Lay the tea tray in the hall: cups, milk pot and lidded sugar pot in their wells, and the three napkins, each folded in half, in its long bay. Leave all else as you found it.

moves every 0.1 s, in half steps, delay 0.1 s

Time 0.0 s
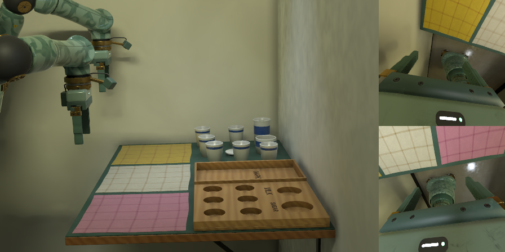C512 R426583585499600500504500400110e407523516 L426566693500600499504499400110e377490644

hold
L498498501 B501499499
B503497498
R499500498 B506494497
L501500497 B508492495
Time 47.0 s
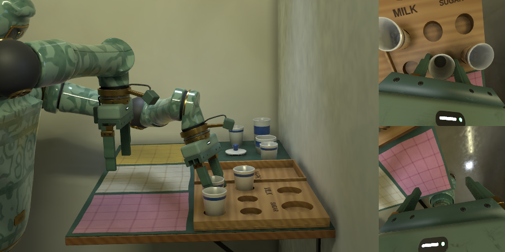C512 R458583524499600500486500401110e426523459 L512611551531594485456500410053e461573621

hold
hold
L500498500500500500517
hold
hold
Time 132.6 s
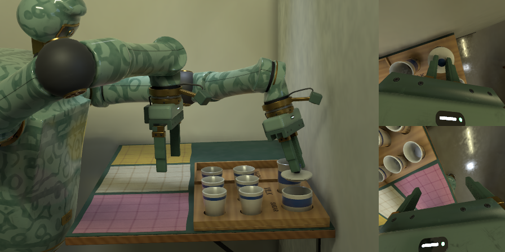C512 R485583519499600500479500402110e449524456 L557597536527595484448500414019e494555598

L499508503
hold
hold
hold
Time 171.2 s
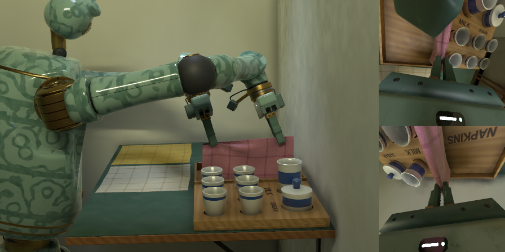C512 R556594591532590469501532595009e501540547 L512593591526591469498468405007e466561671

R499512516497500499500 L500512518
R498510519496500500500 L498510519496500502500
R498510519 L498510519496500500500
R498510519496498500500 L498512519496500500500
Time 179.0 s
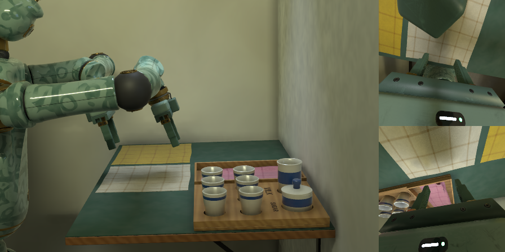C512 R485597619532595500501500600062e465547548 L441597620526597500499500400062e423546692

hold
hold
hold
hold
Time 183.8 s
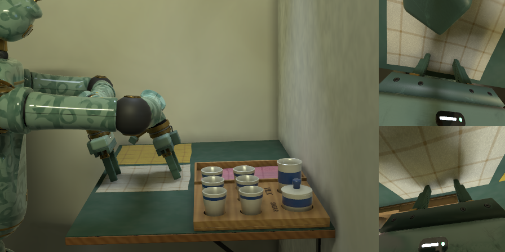C512 R486621619533595499501501600056e463561548 L441621620526597499499499400056e421565692

hold
R500506500500500500494 L500504500500500500494
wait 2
L500506500
R500504500500500500494 L500506500500500500494
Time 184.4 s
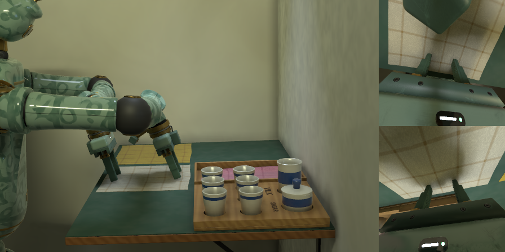C512 R486621619533594499501501600050e463561548 L441621620526597499499499400050e421565692

hold
R502506499
L500504500
R500506500498500501494 L500504500498500501494
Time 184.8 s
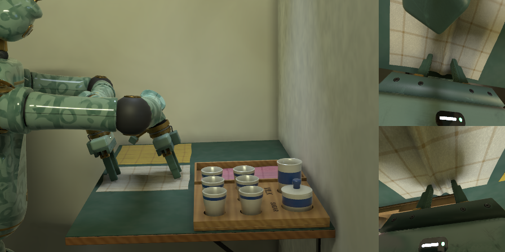C512 R486621619533594499501501600045e463561548 L441621620526596499499499400045e421565692

hold
R499504498500500500500 L500506500
R501506497
R501506497500500500494 L500506500500500500494
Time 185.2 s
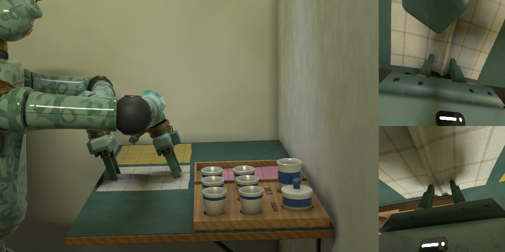C512 R486621619533594499501501600039e463561548 L441621620526597499499499400039e421565693

L500504500
hold
hold
R499506498498500501495 L500506500500500500495
hold
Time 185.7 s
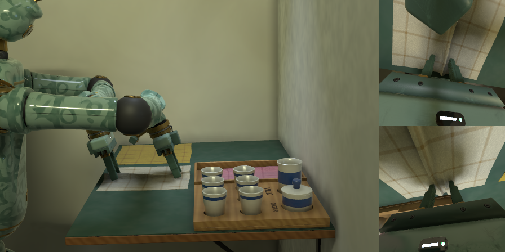C512 R486621619533594499501501600029e463561548 L441621620526596499499499400029e421565693

hold
hold
R499506498500500500494 L499504498499500503493
hold
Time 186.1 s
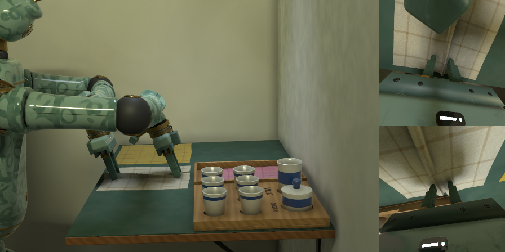C512 R486621619533594499501501600023e463561548 L441621620526596499499499400023e421565693

L500506500500500500500
hold
R501506497498500501494 L499504498500500500494
hold
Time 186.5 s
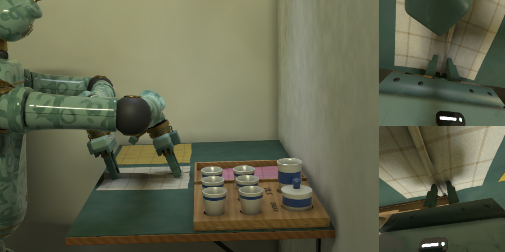C512 R486621619533594499501501600018e463561548 L441621620526596499499499400017e421565693

L500506500
hold
R501506497500500500494 L500504500500500500495
hold
hold
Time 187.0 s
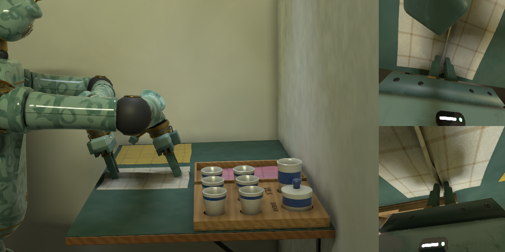C512 R486621619533594499501501600012e463561548 L441621620526596499499499400012e421565693

L500506500
R501506497498500501495 L500506500501500502495
hold
hold
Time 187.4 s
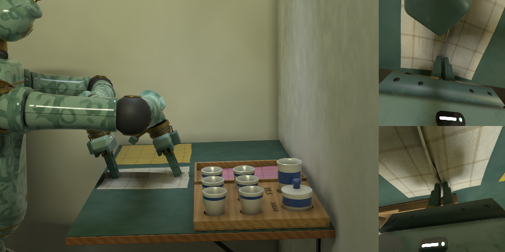C512 R486621619533594499501501600008e463561548 L441621620526597499499500400006e421565693

hold
L500504500500500500495
hold
L500506500
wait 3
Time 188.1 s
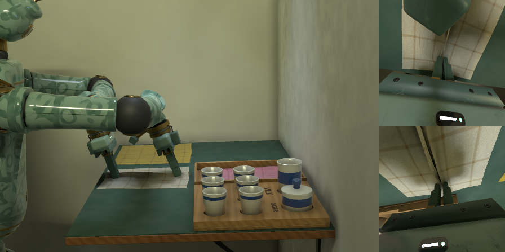C512 R486621619533594499501501600008e463561548 L441621620526597499499499400002e421565692

hold
hold
L498504501
hold
L500506500
hold
hold
hold
hold
hold
hold
hold
hold
L498504501
hold
L500506500
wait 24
R501508497
hold
R501506497
hold
hold
hold
L500504500
hold
hold
R499502498 L498500501
R499496498 L498494501
R499486498 L499484498
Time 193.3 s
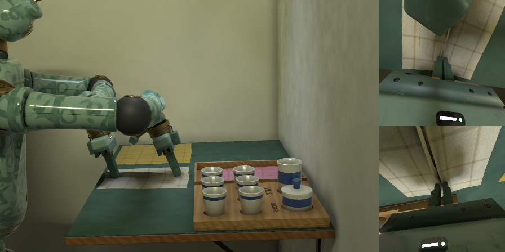C512 R486621619533594499501501600007e464561548 L441620620526597499499500400002e422564693

R501476497 L499474498
R500466500500500500495 L500464500
R498458501 L500458500
R497452499 L500454500
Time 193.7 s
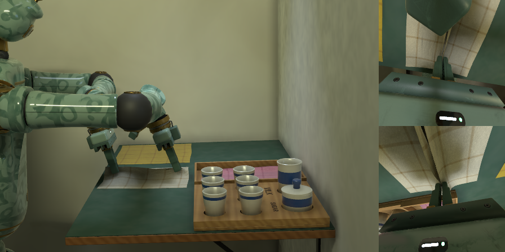C512 R486615619533595498501501600002e464556548 L441614620526597499499499400002e422558693

R497450499 L500452500
R497448499 L498448501
R498448501 L498448501e498466501
R500448500 L500448500
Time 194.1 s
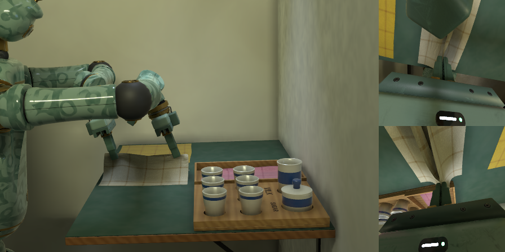C512 R486606619533595499501501600002e464551548 L441605620526597499499499400002e422551693

R500448500 L499450498
R500448500 L499450498
R498450501 L498450501
R497452499 L498452501
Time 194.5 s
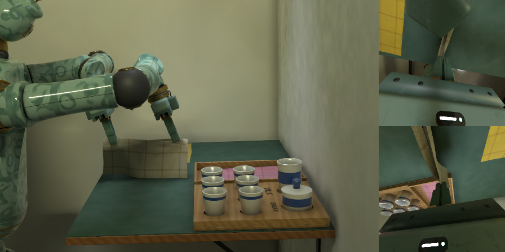C512 R486593619533595499501501600002e463542548 L442592620526597499499499400002e421540693

R497456499 L500456500
R499462498 L500464500e496480500
R500470500 L500470500
R500480500 L497478499
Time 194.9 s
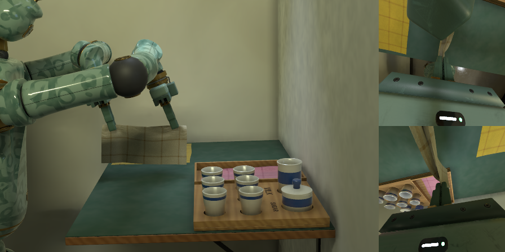C512 R486584619533595499501501600002e462537548 L442583620526597499499499400002e420535692

R500486500 L497486499
hold
L500498500
hold
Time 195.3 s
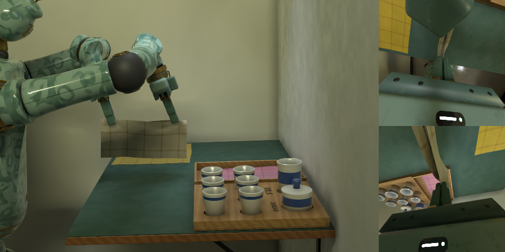C512 R486582619533595498501501600002e462536548 L441581620526597499499499400002e419533692

hold
R497498499
hold
hold
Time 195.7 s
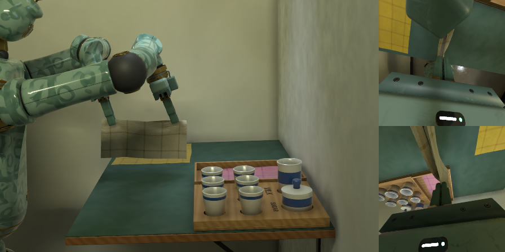C512 R486582619533595498501501600002e462536548 L442581620526597499499499400002e419533692

hold
hold
hold
hold
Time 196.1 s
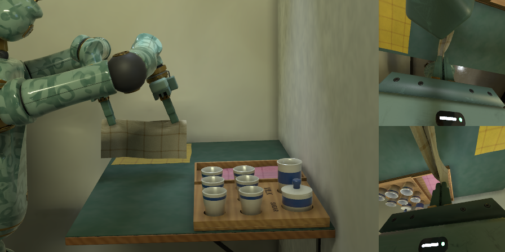C512 R486582619533595498501501600002e462536548 L442581620526597499499499400002e419533692

hold
hold
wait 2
B501500500
B503499500
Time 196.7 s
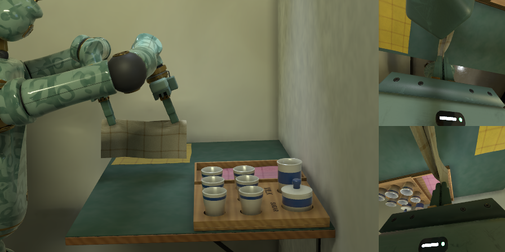C512 R486582619533595498501501600002e462536548 L442581620526597499499499400002e420533692

B505499500
B508498500
B510497500
B512497501
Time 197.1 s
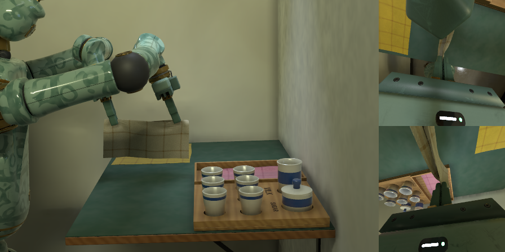C512 R489581619533595498501501600002e465536548 L444581621526597499499499400002e423533692

B514497501
B516496501
B518496501
B519495500
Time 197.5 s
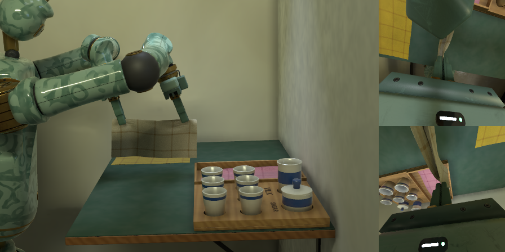C512 R495582620533595498501501600002e472536549 L451581621526597499499499400002e430533693

B520495500
B521495501
B521495501
B521495501
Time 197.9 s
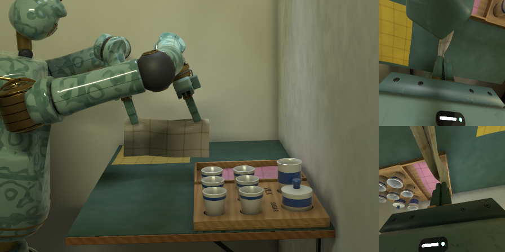C512 R504582621533595499501501600002e482536550 L460581622526597499499499400002e439533694

B521495501
B520495500
B519495500
B519495501
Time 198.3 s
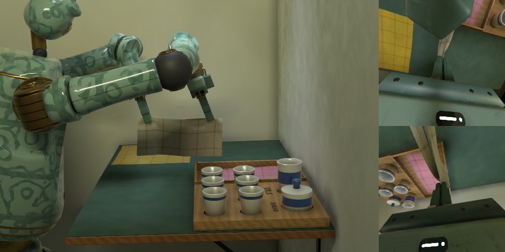C512 R514582621533595499501501600002e491536551 L469581623526597499499499400002e448533694

B517496501
B516497501
B514497500
B512497500
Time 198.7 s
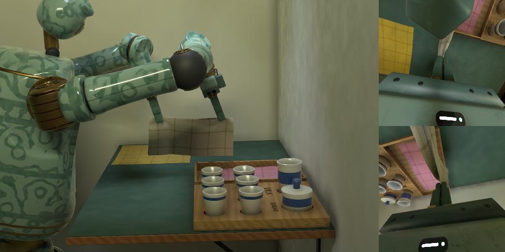C512 R521582623533595499500501600002e498536552 L477581624526597499499499400002e455533695

B509497500
B507498500
B504499500
hold
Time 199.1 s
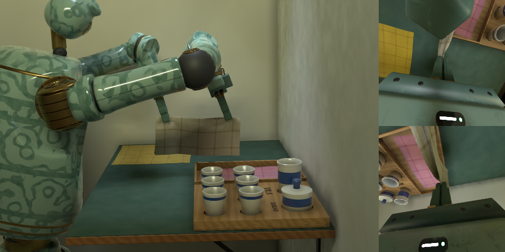C512 R525582623533595499500501600002e501536552 L480581624526597499499499400002e458533695

hold
hold
hold
hold
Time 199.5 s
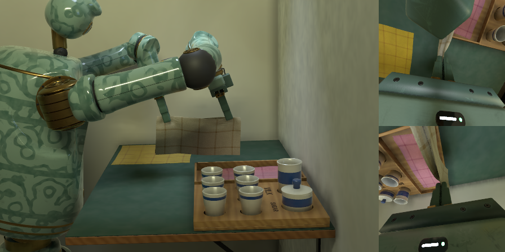C512 R525582623533595499500501600002e501536552 L480581624526597499499499400002e458533695

hold
hold
hold
hold
R503498496 L503498496
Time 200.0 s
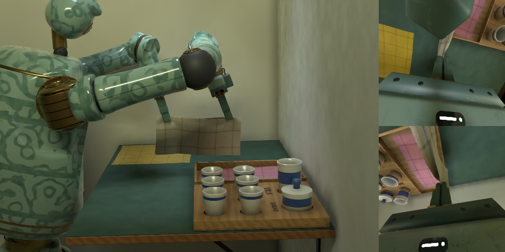C512 R525582623533595499500501600002e501536552 L480581624526597499499499400002e458533695

R507498492 L509498491
R516498483 L516500483
R523500478497500499500 L522500476497500499500
R529498473494500501500 L528498471493500499500
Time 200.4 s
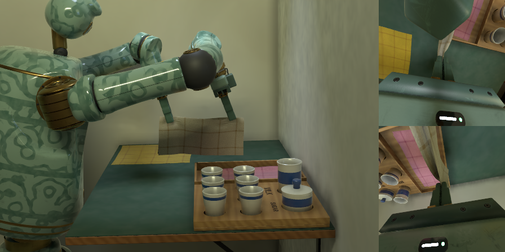C512 R529582619533595498500502600002e501536549 L484581620526597499500499400002e459534692

R533498468491500500500 L532498469491500500500
R534498465488500499500 L534498465488500499500
R534498465488502499500 L535498463487500500500e514530478
R535498467487502500500 L536498465487500500500e513536480
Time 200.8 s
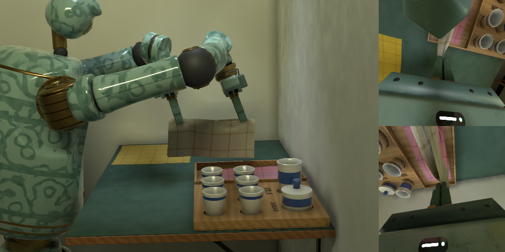C512 R536581612532594491501510600002e501534547 L492581613525596491500491400002e462539687

R537500466487500500500 L536500465486502498500
R534500465486500498500 L534500465484502499500
R533500464486500498500 L533500464484500499500
R534502465486500498500 L533504464486500498500
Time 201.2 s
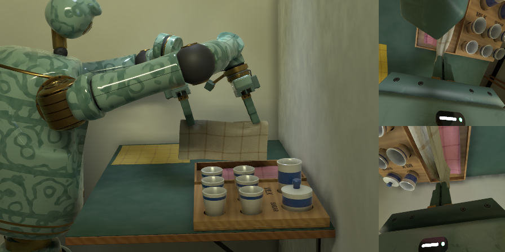C512 R543582606532593482501519598002e500533548 L499581606525595482499481402002e464544684

R533506464487502500500 L533506464486500498500
R532508464487502500500 L533506462488500499500
R531508463488500499500 L531508463488500499500
R529510464 L528512462
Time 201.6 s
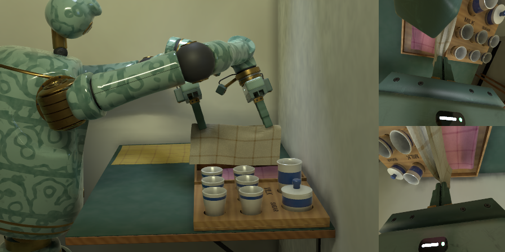C512 R551584597532590472501529596002e500532548 L507583597525593472499472404002e466551677

R527514464497500499500 L526514463495500498500
R522516467 L522516467
R517516472 L516516474
R511512481 L508510480
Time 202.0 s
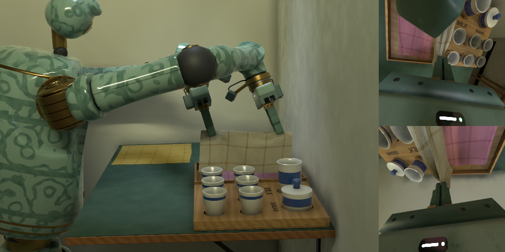C512 R557587590532590471501530595002e501535544 L512587591526592470499470405002e467554669

R505506488 L505506487
hold
L499500498
R498500501498500501500
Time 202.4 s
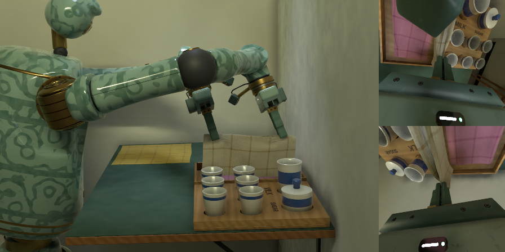C512 R558588588532590471501530595002e501535543 L513588589526592470499469405002e467554667

hold
hold
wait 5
R498500501 L498502501
R498502501 L499504503
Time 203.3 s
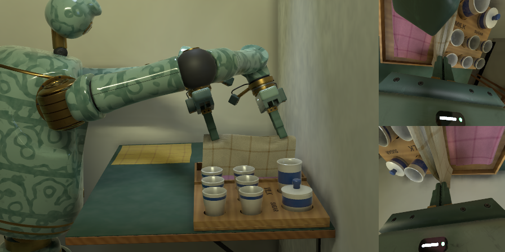C512 R558589588532590470501531595002e501535544 L513588589526592470499469405002e467554667

R500508504 L498508505
R499512507 L499512507498500501500
R498514510 L500516509
R499516512497500499500 L499516512
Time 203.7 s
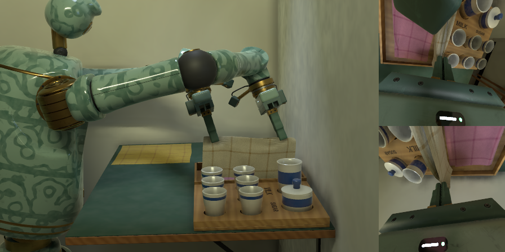C512 R558590589532590470501531595002e501536545 L513590590526592470499469405002e467556669

R500516513 L497516513497500499500
R499516516497500499500 L498516514496502500500e498526519
R499514516497500499500 L500514518e496526520
R499512516496500500500 L500514518496500500500
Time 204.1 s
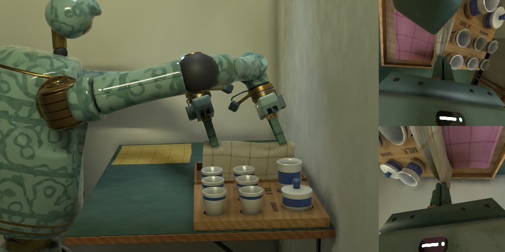C512 R558595593532589469501533594002e502539549 L513594593525591468499467406002e466561673

R499510516496500500500 L498512519
R498512519496500500500 L498512519496500500500
R498512519496500500500 L500512518496500500500
R498512519496500500500 L500512518494500501500
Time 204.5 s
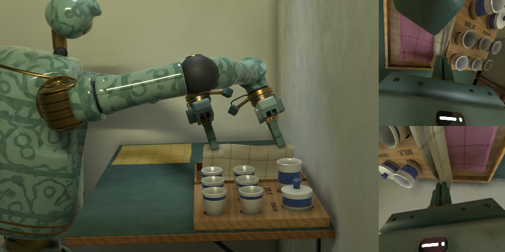C512 R558597596532588466501535593002e502540554 L513597597526590465499465407002e465564677

R500512518495500498500 L498512519494500501500
R500512518493500499500 L499512516494500501500
R498512519 L500512518496500500500
R498512519496500500500 L500512518496500500500
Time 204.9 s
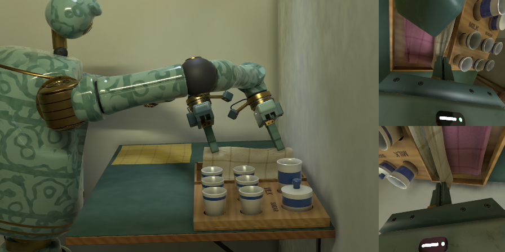C512 R558600600532587462501540592002e502542562 L513600601525589461499460408002e463569683

R500512518493500499500 L500512518494500501500
R500512518 L497514517494500501500
R500512518496500500500 L498514519494500501500
R499514516496500500500 L499514516496500500500
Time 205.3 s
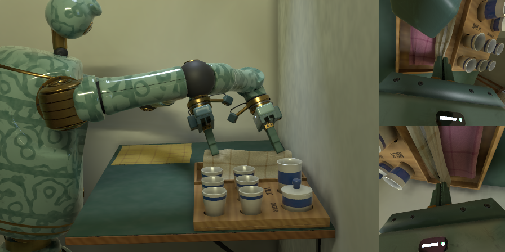C512 R558603604532585459502543590002e500545569 L513603605525587457499456410002e461573687

R497514517496498500500 L499514516496500500500
R497514517495498498500 L499514516496500500500
R499514516495500498500 L499512516496500500500
R499514516496500500500 L499514516496500500500
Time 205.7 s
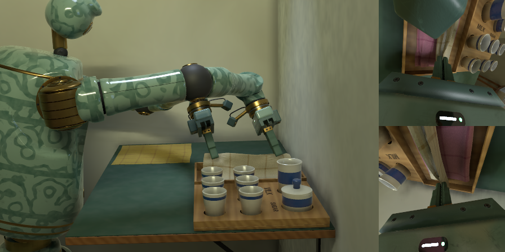C512 R558606608532584456501546589002e499547573 L513606608525586455499454411002e459576690

R499514516 L501516515496500500500
R500514513497500499500 L500516513496500500500
R500516513 L497516513
R500518513497500499500 L500516513
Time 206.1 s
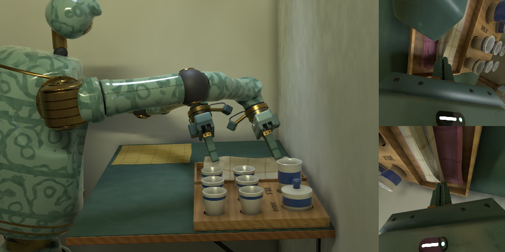C512 R558610611532582454501549587002e497552581 L513610612525584452499451413002e456580694

R499514512 L499514512
R498512510498500501500 L499512507497500499500
R500508504 L498508505
R499506503 L500506504500500500500
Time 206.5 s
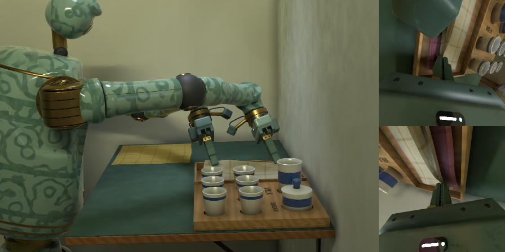C512 R558614614532582452501550587002e494555586 L513613614525583451499450414002e455583695

hold
hold
hold
R498500505 L497498504
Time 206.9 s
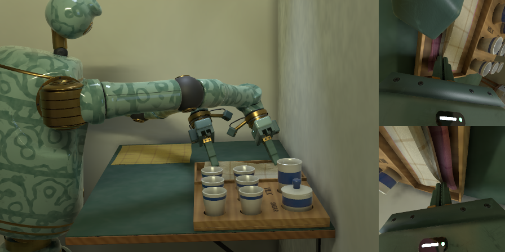C512 R558614614532582452501550587002e494555586 L513614615525584451499450413002e455583695

R499500507500500500526 L499500507500500500526
R497498508 L499498507
R498494505 L498494505
R500492504 L497492504
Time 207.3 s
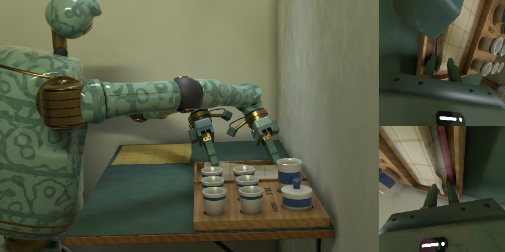C512 R558615615532582452501550587028e493556588 L513614616525584451499450413028e454583696

R500492504 L500492504
R499490507504500500500 L499490507504500498500
R498486510509500500500 L498486510508500498500
R499482512511500499500 L500482513511500499500
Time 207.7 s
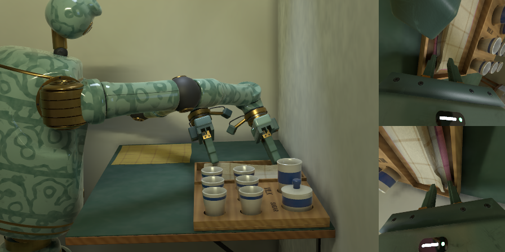C512 R558613617532583454501548588028e493555588 L513612617526584453499452413028e455581697

R499480516513500500500 L499480516513500500500
R500476518515500499500 L500478518516500501500
R499474516517500498500 L499476516518500500500
R498472514518500500500 L498474514520500499500
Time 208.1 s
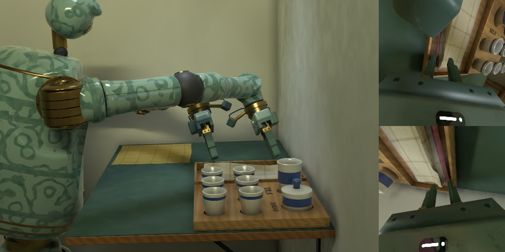C512 R558608621532587463501539592028e495551584 L514608621525589462499461408028e457573697

R499470512518500500506 L497472513520500499506
R499474507518500500500 L499474507516500501500
R499478503515500499506 L500478504513500500506
R500484500511500499500 L498484501511500499500
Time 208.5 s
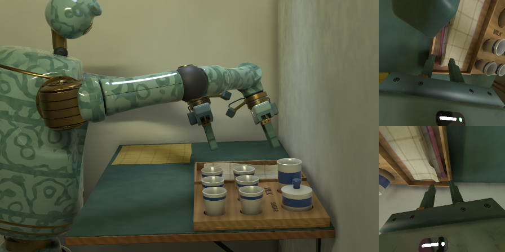C512 R558603623532591473501528596034e497548579 L513603623526593473499472404034e459567696

R498488501507500501500 L497488499506500499500
R498492501503500501500
L500496500
hold
